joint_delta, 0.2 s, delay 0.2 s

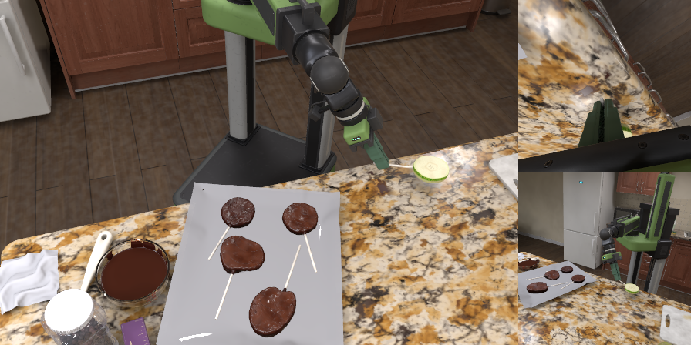R joints -45 55 30 -77 -68, 408 539 56, -18 51 -84, -94 -34 0, 3. Torso joints 682. Camera 1244 687 867, -60 -33 -73, -48 88 0

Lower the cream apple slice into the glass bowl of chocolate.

R498501495499502497 T539
